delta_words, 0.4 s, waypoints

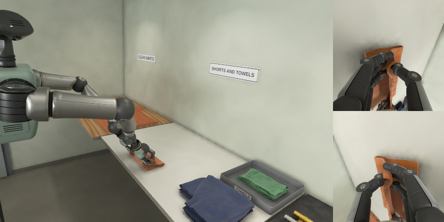R -58 677 1154, 52 78 34, -64 63 -45, 2, tips 0 -8 146, 23 -3 144, 0 11 149, -23 -1 145. L -173 677 1304, 52 78 36, 65 -63 43, 0, tips 0 9 145, 23 2 144, 0 -9 148, -23 0 145. Base. Camera 722, 1 30 95, 100 -5 0

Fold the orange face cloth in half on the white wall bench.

R left 9 down 8 near 6 tipright 1 close 2t500513494i500500500m500488496r500498499 L left 9 down 8 near 6 tipaway 0 open 1t500489495i500500500m500510496r500500500 B500500500
